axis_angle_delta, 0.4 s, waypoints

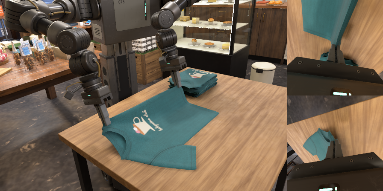R 599 -407 85, 33 9 -94, -90 -25 -34, 3. L 517 -19 86, 28 8 -96, -92 -26 -29, 3. Camera 1255 -646 509, -77 46 -44, 54 84 -6

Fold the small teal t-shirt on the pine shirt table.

right position: -3.3 -1.0 -2.4; rotation: -0.44 0.90 0.01 1.8; gripper: 0.0
left position: -3.1 -1.0 -2.4; rotation: 0.72 -0.70 0.05 0.1; gripper: 0.0
